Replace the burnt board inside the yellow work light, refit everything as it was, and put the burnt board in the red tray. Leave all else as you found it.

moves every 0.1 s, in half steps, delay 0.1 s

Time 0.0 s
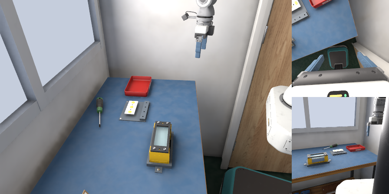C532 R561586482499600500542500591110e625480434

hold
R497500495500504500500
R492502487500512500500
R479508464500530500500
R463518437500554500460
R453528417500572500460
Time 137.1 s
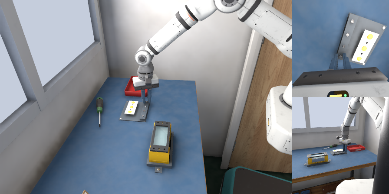C532 R496633455500600500403500477015e569520437

R515418421500512500540
R519432398500516500540
R522464388500518500540
R521490384500518498540
R521498382500518498540
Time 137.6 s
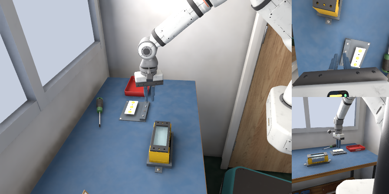C532 R501621431500600500400500490024e576508423

R523500382500518500540
R523502382500518500537
R523502382498518500500
R521502384498518500500
R520500390500518500500
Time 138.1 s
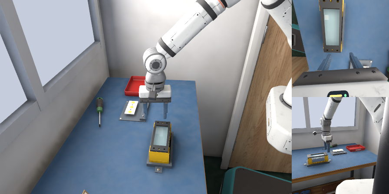C532 R506621401500600500400500506069e578505409

R518500402500516500500
R513500429500510500500
R508500461498506500500
R503498484
hold
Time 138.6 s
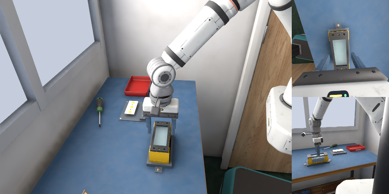C532 R509621385500600500401500515070e580505401

hold
hold
hold
R500510500
R500518500
R500520500
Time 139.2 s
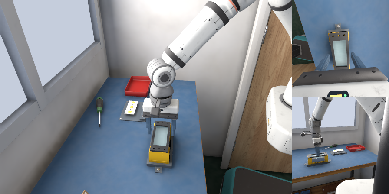C532 R509623385500600500401500515070e579506401

R500514500
R500508500
hold
R500500500
R500498500500500502484
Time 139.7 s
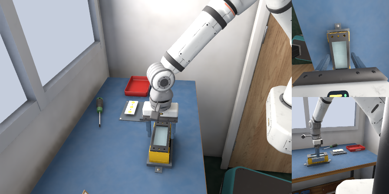C532 R509625385500600500401500515070e578507400

hold
R500500500500500500500
hold
hold
R500500500500500500496
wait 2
R500486500
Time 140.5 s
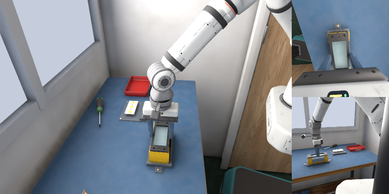C532 R509625385500600500401500515057e578507400

R498472502
R486472502
R469486505
R438498508
R415504513
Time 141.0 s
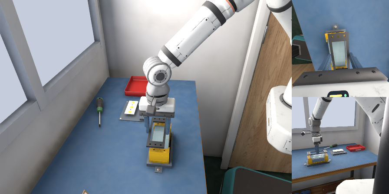C532 R503621386500600500401500515057e577509401

R402526515
R400552514
R413572512
R429576511
R458566507
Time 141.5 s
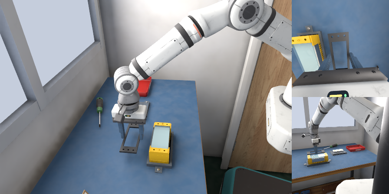C532 R482631389501600500401501515057e563526402

R481552503
R496530499
R500514500
hold
hold
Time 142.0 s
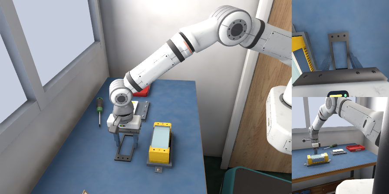C532 R478640389500600500401500515057e558537402

R500502500500500500513
hold
hold
hold
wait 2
R502484498
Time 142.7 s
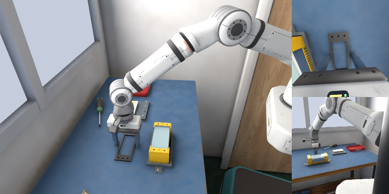C532 R478640389500600500401500515070e558537402

R509464497
R531428495
R558410491
R587420488
R606450485
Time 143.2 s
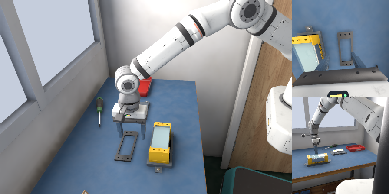C532 R488625388499600500401499515070e567520402

R608478485
R597492487
R570502491
R539506494500500498500
R515506496
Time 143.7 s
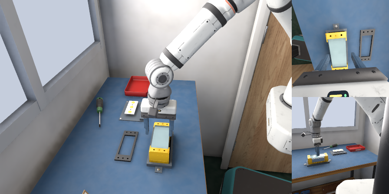C532 R509623385499600500401499515070e579506401

R504502499
hold
hold
hold
R500514500
R500524500
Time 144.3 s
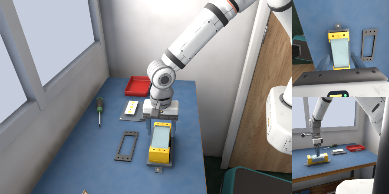C532 R509623385500600500401500515070e579506400

R500528500
R500518500
R502510500
hold
hold
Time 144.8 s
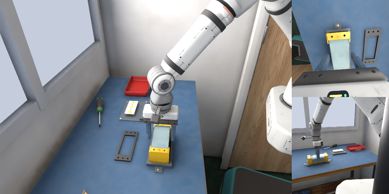C532 R509628385500600500401500515070e577508400

R500500500500500500483
hold
hold
hold
hold
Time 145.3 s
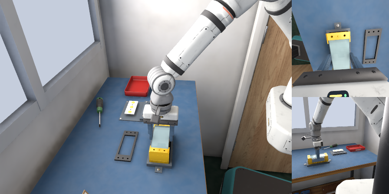C532 R509628385500600500401500515057e577508400

hold
hold
R500498500500500500496
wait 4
R500482500
R500466500
R500460502
R501468508
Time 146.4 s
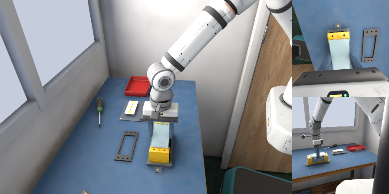C532 R509623385500600500401500515057e579506401

R505482531
R511492558
R516496588
R517498606
R520500615
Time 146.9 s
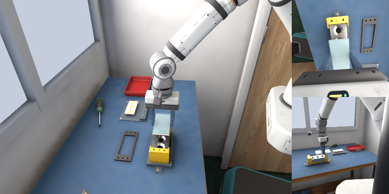C532 R512621401500600500401500515057e582502409

R520504617
R520524613
R517548606
R515570581
R510576552
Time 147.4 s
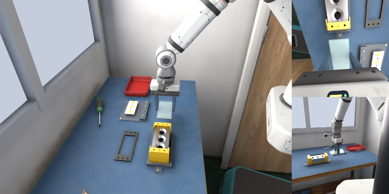C532 R516629428500600500401500515057e580504423

R504566525
R503548509
R500528502
R500514498
hold
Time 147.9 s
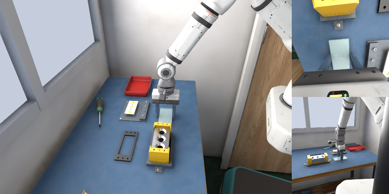C532 R517641431500600500401500515057e574510425

hold
hold
R502500500500500500512
hold
hold
hold
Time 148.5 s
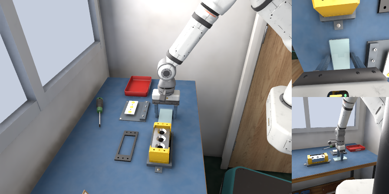C532 R517641431500600500401500515069e574510425

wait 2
R500496500
R500490500
R499472496
R496454485
R493440454
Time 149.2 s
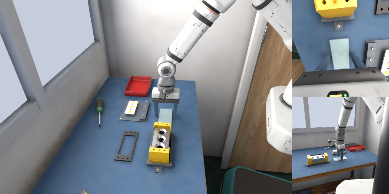C532 R516636430500600500401500515069e577507424

R488436425
R484438400
R479446389
R480462383
R480482383
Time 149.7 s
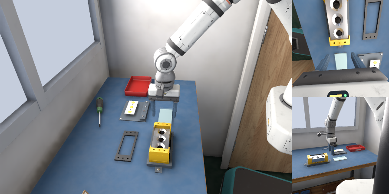C532 R512622406500600500401500515069e582502411

R483502392
R483516404
R488524433
R494526461
R498518486
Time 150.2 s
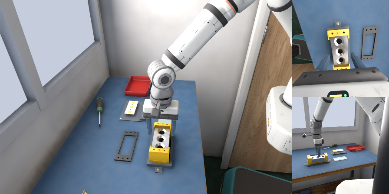C532 R509625385500600500401500515069e578507401

hold
hold
hold
hold
R500506500
R500514500
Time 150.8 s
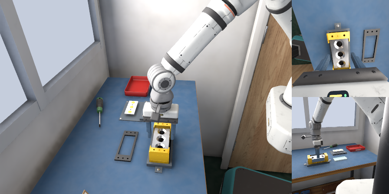C532 R509626385500600500401500515069e578508400

R502524500
R502526500
R502520500
R500512500
hold
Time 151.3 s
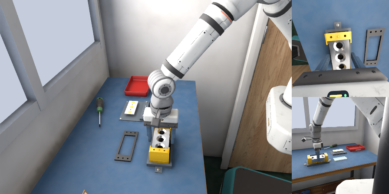C532 R509632385500600500401500515069e576510400

hold
R500500500500500500484
hold
hold
hold
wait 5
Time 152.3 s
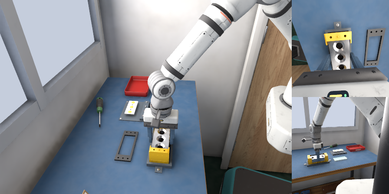C532 R509632385500600500401500515057e575510400

R500498500
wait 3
R500484500
R500464500
R500436500
R500422498
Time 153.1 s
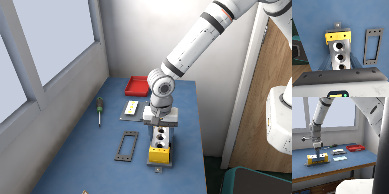C532 R509627385500600500401500515057e578507400

R499440496
R498470488
R494494465
R490500436
R488502413
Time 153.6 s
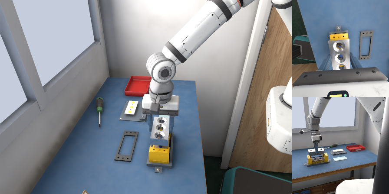C532 R508617380500600500401500515057e581505398

R486500398
R485500394
R485504392
R486526397
R486550400
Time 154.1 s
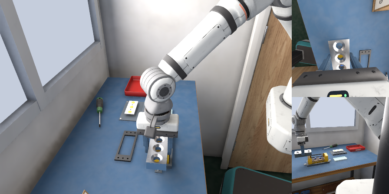C532 R505618354500600500401500515057e577514384

R489572419
R491576440
R497566469
R500550488
R500528500
